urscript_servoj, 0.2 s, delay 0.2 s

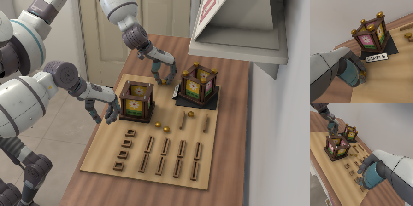R joints 143 41 -84 117 89 -68 36, 653 14 169, 0 2 -100, 71 70 1, 11, tips 21 42 153, 33 74 154, 9 74 154. L joints 26 129 -5 125 69 -53 101, 633 491 30, 3 0 -100, -73 -69 -2, 15, tips 21 -38 153, 34 -74 155, 9 -72 154. Torso joints 284. Base. Camera 1351 -858 1114, -39 68 -62, 87 49 0
servoj([2.4960, 0.7242, -1.4666, 2.0404, 1.5563, -1.1809, 0.6220]) # right
rq_move(231) # right
set_thumb([0.021, 0.042, 0.153]) # right
set_index([0.033, 0.074, 0.154]) # right
set_middle([0.009, 0.074, 0.154]) # right
servoj([0.4515, 2.2574, -0.0854, 2.1899, 1.2112, -0.9199, 1.7665]) # left
rq_move(223) # left
set_thumb([0.021, -0.038, 0.153]) # left
set_index([0.034, -0.074, 0.155]) # left
set_middle([0.009, -0.072, 0.154]) # left
set_torso([0.284])
set_base([0.000, 0.000, 0.0000])

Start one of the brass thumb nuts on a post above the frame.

servoj([2.4954, 0.7275, -1.4663, 2.0441, 1.5558, -1.1798, 0.6227]) # right
set_thumb([0.021, 0.041, 0.153]) # right
set_index([0.033, 0.073, 0.154]) # right
set_middle([0.009, 0.073, 0.154]) # right
servoj([0.4812, 2.2878, -0.0839, 2.1901, 1.2643, -0.9239, 1.7461]) # left
rq_move(255) # left
set_thumb([0.023, -0.051, 0.150]) # left
set_index([0.033, -0.067, 0.153]) # left
set_middle([0.009, -0.069, 0.153]) # left
set_torso([0.285])
set_base([0.000, 0.000, 0.0001])
